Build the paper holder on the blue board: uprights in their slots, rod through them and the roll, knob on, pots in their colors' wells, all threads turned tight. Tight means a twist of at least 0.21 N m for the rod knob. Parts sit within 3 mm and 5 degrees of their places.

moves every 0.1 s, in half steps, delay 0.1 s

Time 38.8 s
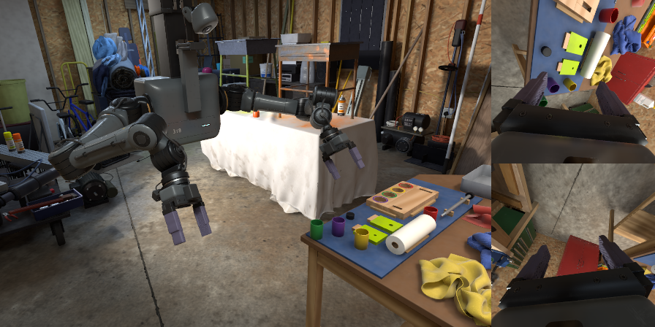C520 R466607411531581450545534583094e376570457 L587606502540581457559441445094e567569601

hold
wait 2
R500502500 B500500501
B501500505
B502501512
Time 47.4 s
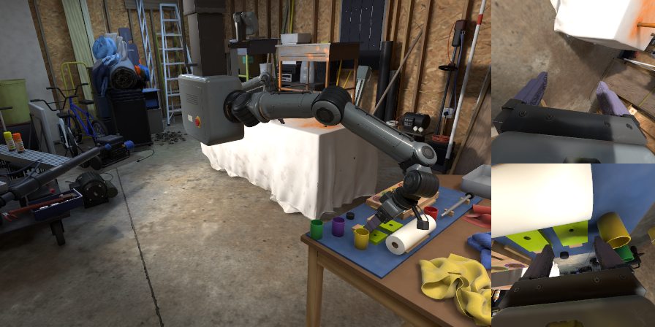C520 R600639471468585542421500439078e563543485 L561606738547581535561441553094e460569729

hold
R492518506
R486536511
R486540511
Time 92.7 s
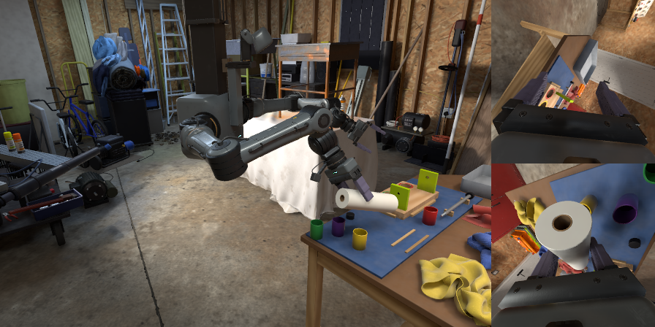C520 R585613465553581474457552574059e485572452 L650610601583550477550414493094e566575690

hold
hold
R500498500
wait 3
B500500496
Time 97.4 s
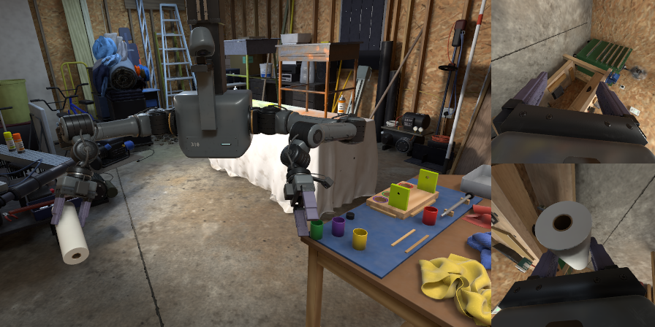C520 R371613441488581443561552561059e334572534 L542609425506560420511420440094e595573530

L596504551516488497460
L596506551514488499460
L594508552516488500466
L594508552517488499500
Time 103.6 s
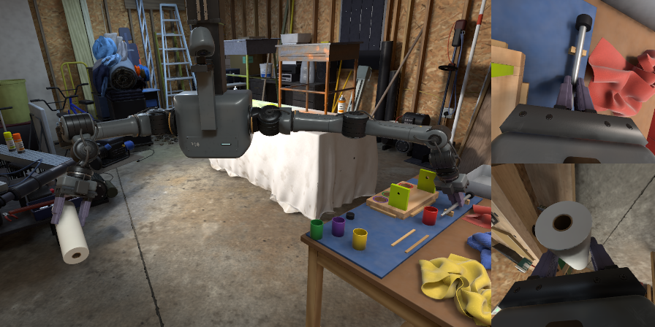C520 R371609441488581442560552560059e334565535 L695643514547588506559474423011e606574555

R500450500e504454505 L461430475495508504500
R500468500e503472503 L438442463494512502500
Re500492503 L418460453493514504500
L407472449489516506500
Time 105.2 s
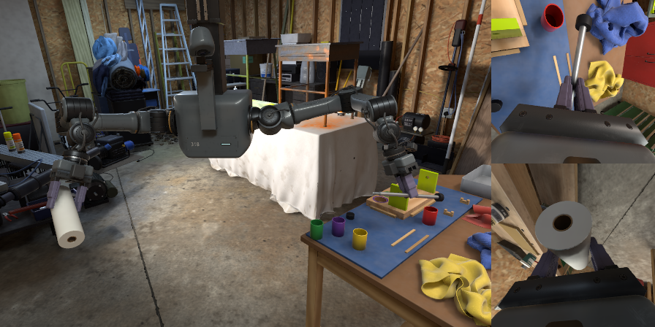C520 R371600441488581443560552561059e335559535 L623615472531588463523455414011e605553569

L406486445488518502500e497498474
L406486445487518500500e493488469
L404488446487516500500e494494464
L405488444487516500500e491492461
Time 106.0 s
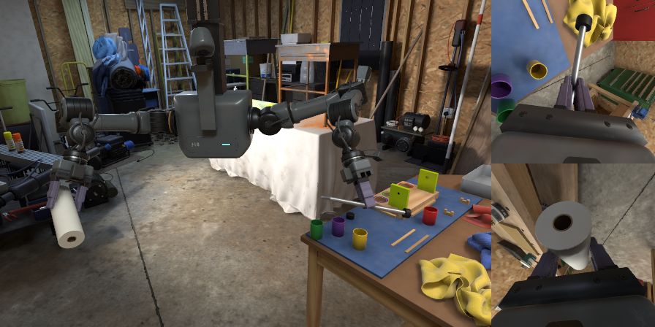C520 R371600441488581443560552561059e335559535 L581611447519579441502440420011e599544552

L403490445484516500500
L404490446484516500500
L404492446486516499500
L404492446486516499500
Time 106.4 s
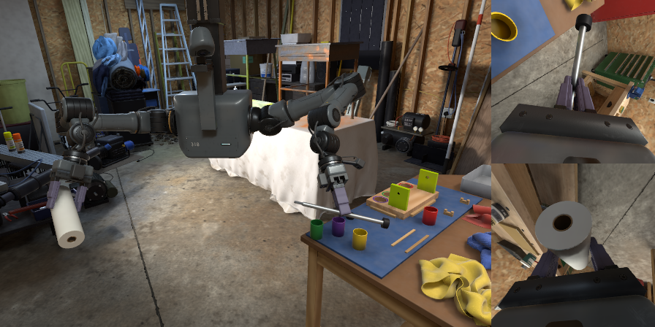C520 R371600441488581443560552561059e335559535 L559610435512572432492432427011e590536539

L406494445485516497500
L408494444485514497500
L407496447485514497500
L410500447485514497500
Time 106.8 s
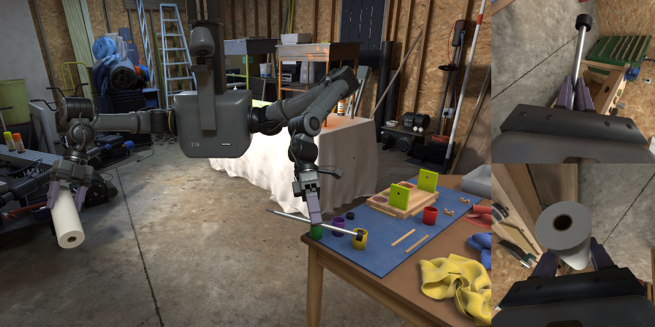C520 R371600441488581443560552561059e335559535 L538609423505564424483425436011e578531525

L418502451485512497500
L434502461487510497500e466514458
L456500471490506498500e487524472
L482498484e497518487
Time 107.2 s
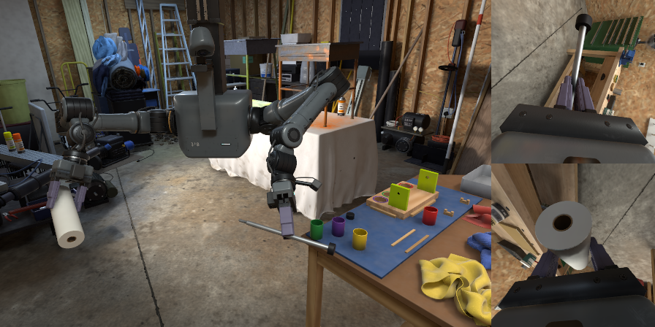C520 R371600441488581443560552560059e335559535 L521611414499557418476420445011e570534515

Le502504499
hold
hold
hold
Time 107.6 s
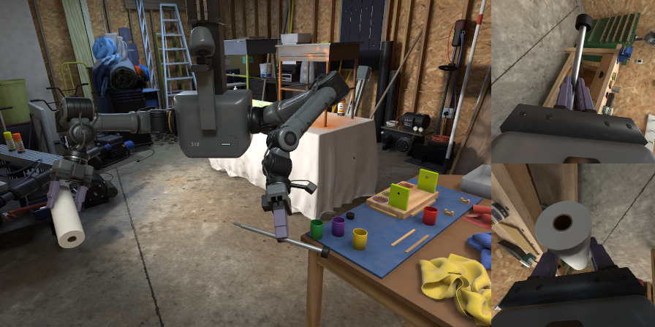C520 R371600441488581443560552561059e335559535 L519611413499556417476419446011e570535515

hold
hold
R499496498
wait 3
B500500502
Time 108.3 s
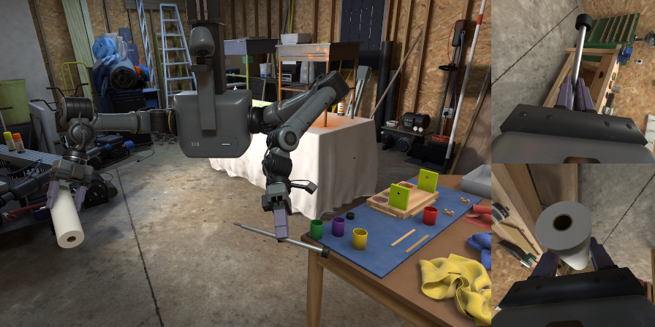C520 R371600441488581443560552561059e335559535 L520611413499556417476419446011e570535515

B500500508
B500500516
L502496499 B500500525
B500500534
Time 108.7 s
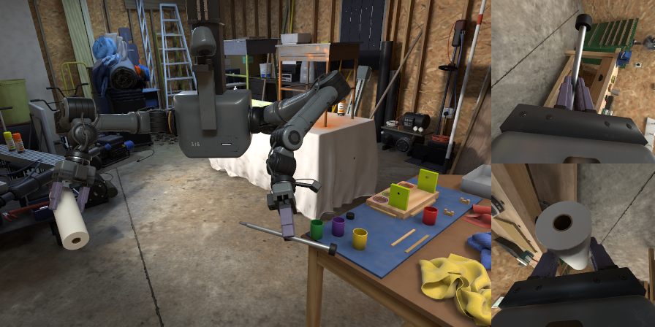C520 R378600437491581442558552563059e338559529 L528611416503556417478419445011e573535520

L502498499500502500500 B500500543
B500500550
B500500556
B500500562
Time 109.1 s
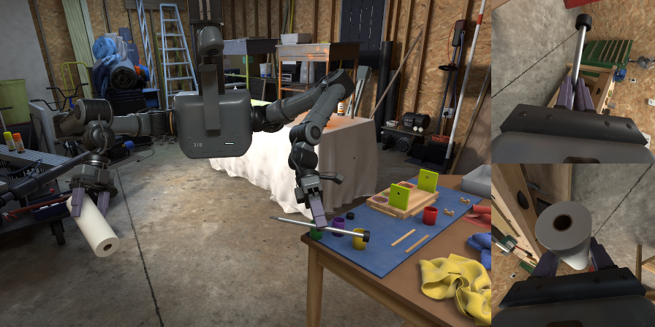C520 R402600426500581441547552571059e348559511 L553611427514556418486419442011e583535538

B500500568
B500500572
B500500575
B500500577
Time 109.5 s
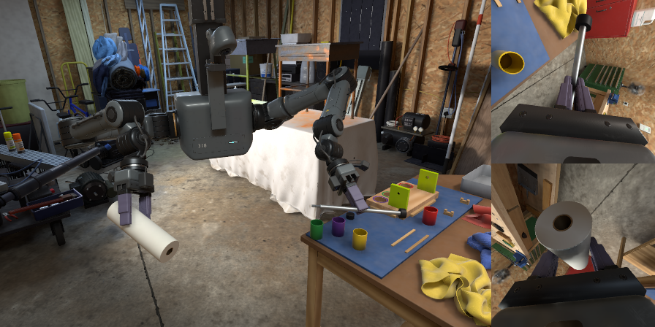C520 R440600416512581443531552580059e369559488 L587611451532556424499419441011e592535566

B500500579
R500498500 B500500580
B500500580
B500500578
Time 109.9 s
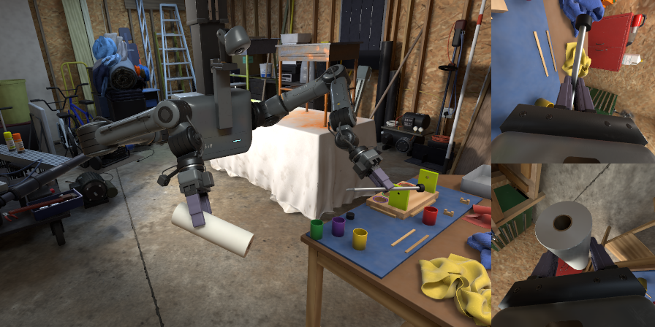C520 R483600416526581448510552585059e397559468 L618611486550556434514419442011e594535598

B500500576
B500500572
B500500568
B500500562
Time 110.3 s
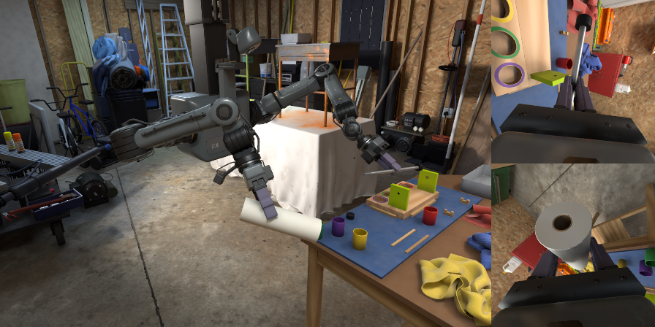C520 R522600425537581455491552585059e426559456 L637611524563556447527419447011e589535628

B500500556
B500500550
B500500543
B500500535
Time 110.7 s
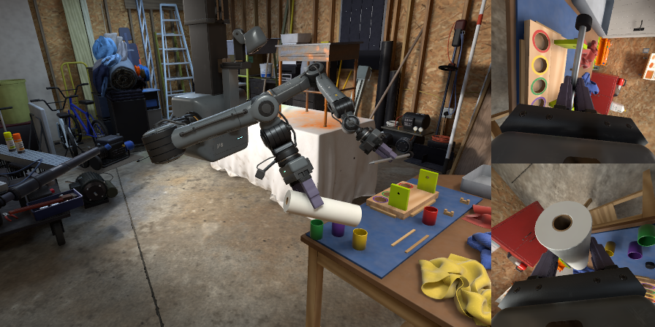C520 R548600437544581461477552583059e448559452 L646611552571556457535419452011e582535647

B500500526
B500500517
B500500508
hold
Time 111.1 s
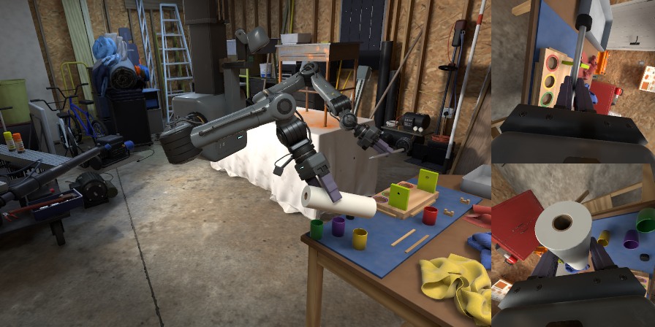C520 R556600442546581464473552581059e456559452 L648611563573556461537420454011e578535654

hold
R522496518497496497500e509484505 L513476500499500498500
R549492538496492493500e522470511 L528454500497500497500
R571492553494488489500e535458518 L547434500495498494500
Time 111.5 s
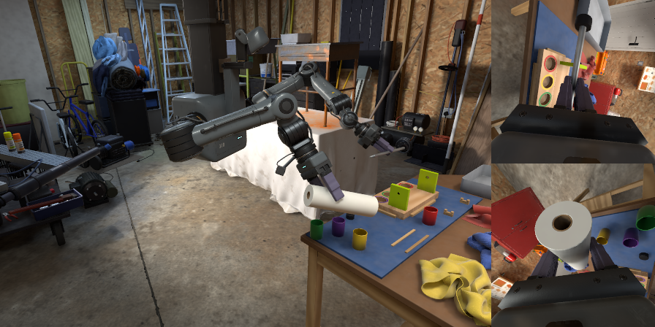C520 R561600446549579464471554580059e458556453 L650606563574555461537419455011e578534654

R583494564493484488500e545466520 L562428501492498491500
R587496568493482488500e556486521 L578436498490498490500
R590500569493484488500e560498523 L591454498488498489500
R591502570491484486500e560508523 L598478500487498487500
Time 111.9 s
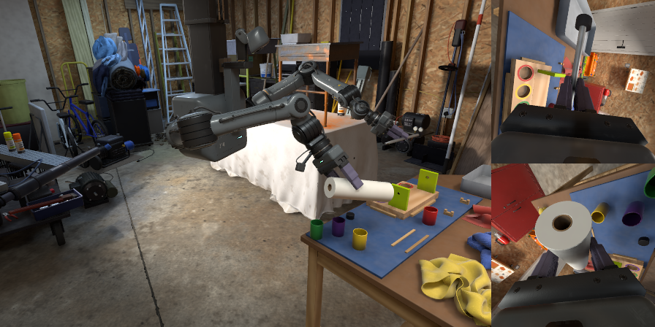C520 R580600461559573466467560573059e470551458 L667593563578547459532414461011e578534654

R591504570491484486500e561518525 L601502500486498486500
R589506572491484486500 L597526501487498487500
R587506568491484486500 L588542500488498489500
R583506564491486486500 L575552500491498489500
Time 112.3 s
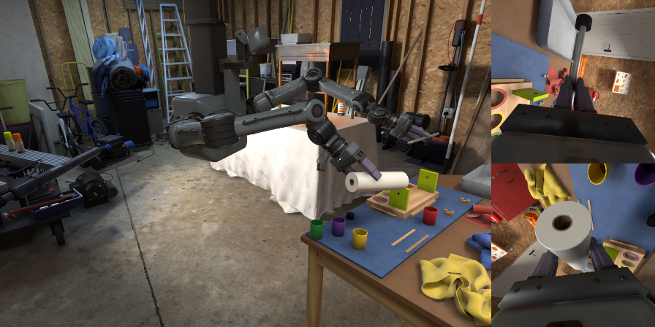C520 R599601477570565470465568564059e484555465 L689597563582536456525408470011e584544647

R578508560493486488500 L565560501492498491500e517544442
R579510562493486488500 L542544501492498494500e507518442
R583510564491486486500 L514516499e502502470
R565508551493490488500
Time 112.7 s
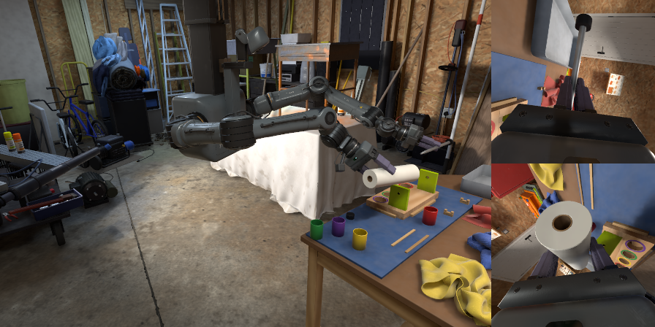C520 R617604491578557474464575556059e496558474 L698606563584530455520405475011e586550637

R527502524 L501500502
R504498502
hold
hold
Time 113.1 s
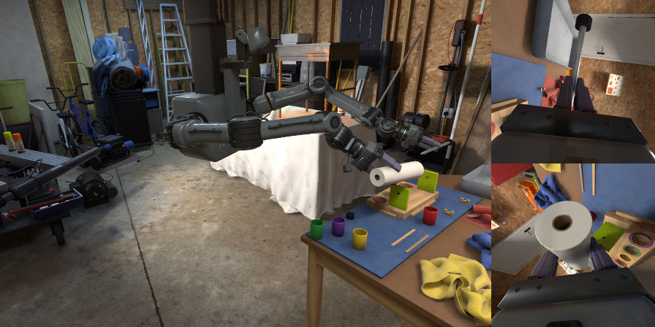C520 R620604493580555474465576554059e499559476 L698606563584530455521406475011e586550637

hold
L503498503
R503498503 L503500503
R505496503
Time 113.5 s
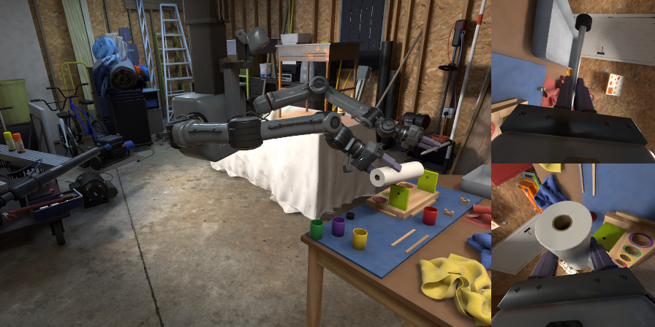C520 R621604494580555475465576554059e499559476 L698606564584530455521406475011e586550637

R504496502 L501498502
hold
hold
hold
L503496503
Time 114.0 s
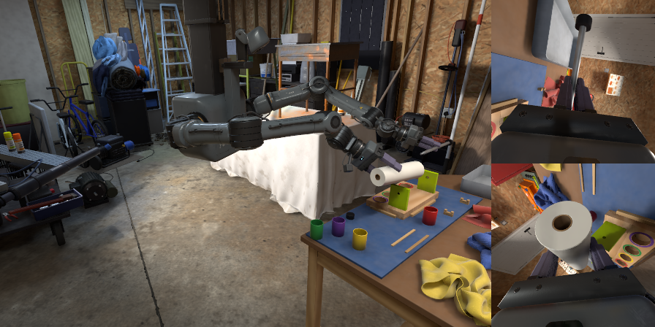C520 R621604494580555475465576554059e499559476 L698606564584530455521406474011e586550637

L504492515
L507484533502498499500
R501498502 L509474552502496499500
L510466572499496498500
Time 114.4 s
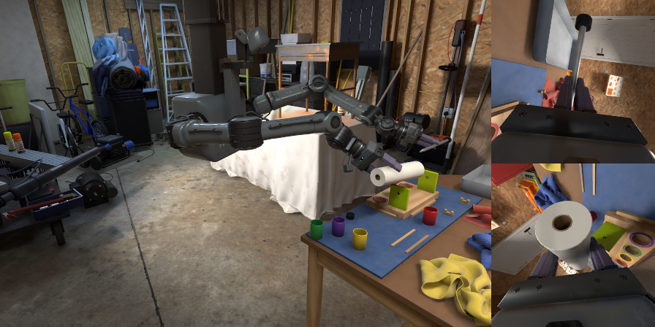C520 R621604494580555475465576554059e499559476 L699603571585530457521406474011e585548642

L509462590499494498500e487482573
L504460603499494498500e482484585
L496462612499494498500e475486593
L487468617500494497500e467490599
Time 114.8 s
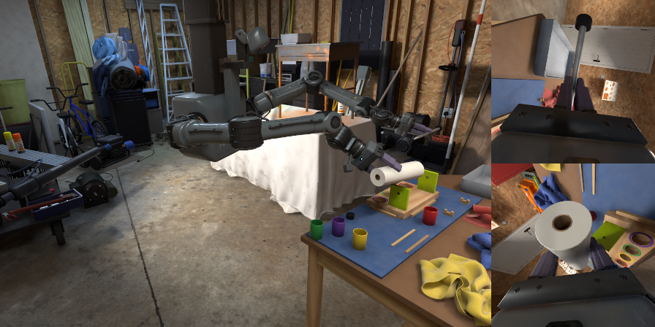C520 R621604494580555475465576554059e499559476 L699595593587529461521405476011e581544660

L475476611500496497500e461498601
L465488599e455512604
L455498584e453526600
L447504561499504498500e454538592
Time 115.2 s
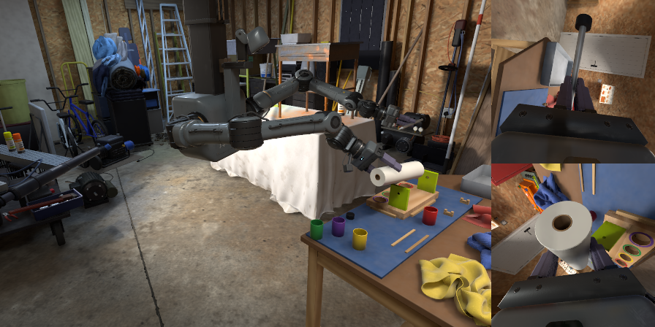C520 R621604494580555475465576554059e499559476 L691592616588528462520405476011e571546683

L442510537499508498500e455546581
L440512513500512497500e461552566
L442510493500514497500
L444508479499514498500
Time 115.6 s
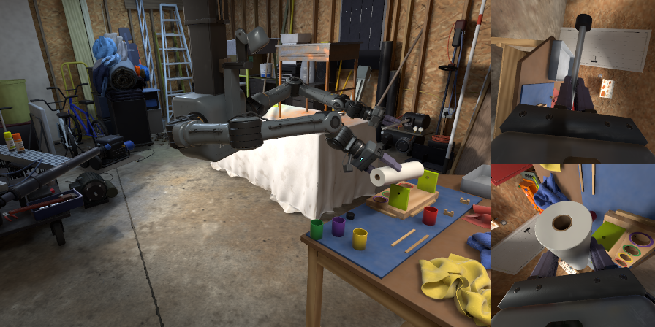C520 R621604494580555475465576554059e499559476 L678594620585527455517405475011e562557698

L450504471499514498500
L455500467499514498500
L462498469499512498500
L470498473500510500500
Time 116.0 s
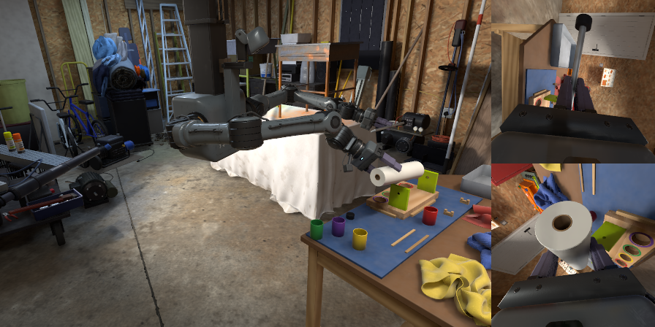C520 R621604494580555475465576554059e499559476 L667595613581526447514404474011e558566703

L481496480500508500500
L492496491
hold
hold
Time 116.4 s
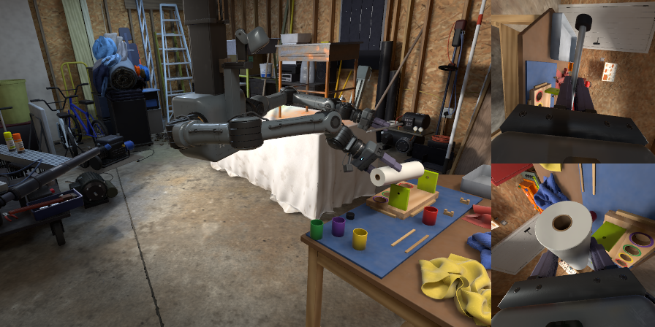C520 R621604494580555475465576554059e499559476 L664595611579526444513404474011e557568704

hold
hold
L500500497
hold
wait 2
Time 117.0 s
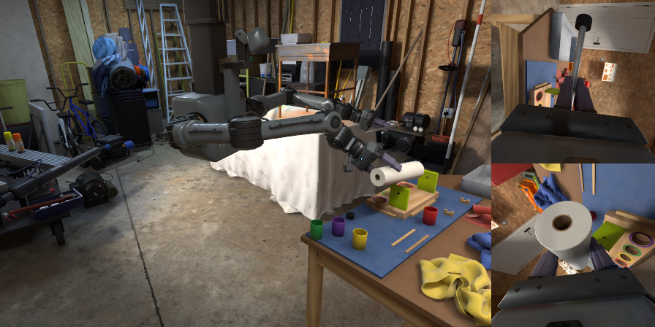C520 R621604494580555475465576554059e499559476 L664595610579526444513404474011e557568704

hold
L504498505499498498500
L511500514499496498500
L517502524500494500500e500506500
L526504535500490500500e500498500
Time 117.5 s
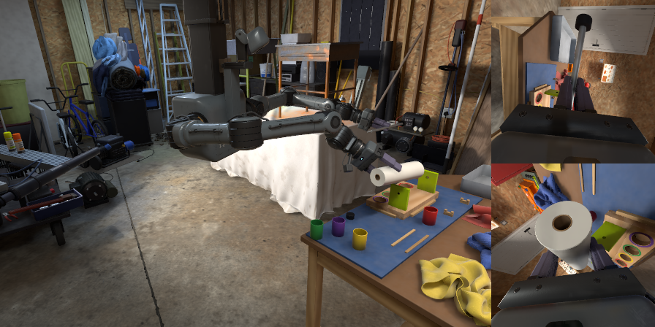C520 R621604494580555475465576554059e499559476 L666595613580526446514404474011e557569704

L528502537499490498500e500500500
L520504528500492497500e495516504
L511502517e498536504
L513506513500496500500e498546501
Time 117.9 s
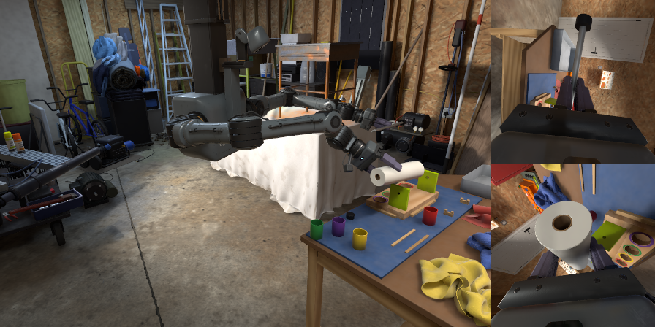C520 R621604494580555474465576554059e499559476 L671596620583525451514404475011e556573705

Re500496503 L528514528498490501500e499550496
L542520538497486500500e507552489
L544528531499486498500e508540488
L541536515499488498500e513546481
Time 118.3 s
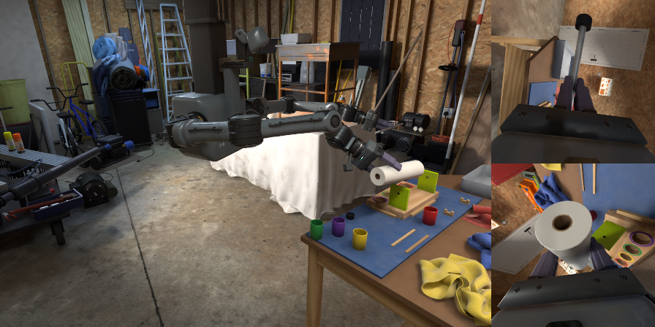C520 R621604494580555475465576554059e499558476 L678601627587525458517404478011e558583703

L536530499499492498500e520546474
L533530483500494500500e523540468
L533526468e528536462
L532520453499500498500e530532458
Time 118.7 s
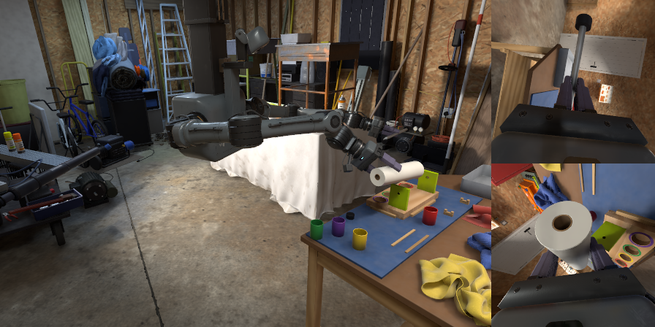C520 R621604494580555475465576554059e499558476 L686608623589525462518404479011e563593696

L528514443497502500500e532528453
L525508436497502500500e533518452
L522500433499504498500e532510453
L518492434499506498500e530506455
